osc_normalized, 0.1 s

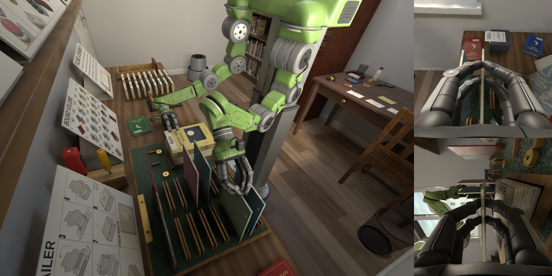R 490 15 111, 0 100 -3, 1 -3 -100, 0, tips 19 -6 146, 18 8 146, -18 8 145, -18 -7 145. L 427 487 235, 0 77 -64, 100 0 0, 0, tips 18 6 147, 18 -7 147, -18 -9 147, -18 8 147. Base. Camera 655 717 695, -33 -67 -66, -91 40 5

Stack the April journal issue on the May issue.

[0.000, 0.007, -0.022, -0.072, -0.007, 0.002, 1.00, 0.000, 0.000, 0.000, 0.000, 0.000, 0.000, 0.000, 0.000, 0.000, 0.000, 0.000, 0.000, 0.000, 0.000, 0.000, 0.000, 0.000, 0.000, 1.00, 0.000, 0.000, 0.000, 0.000, 0.000, 0.000, 0.000, 0.000, 0.000, 0.000, 0.000, 0.000, 0.000, 0.000, 0.000]
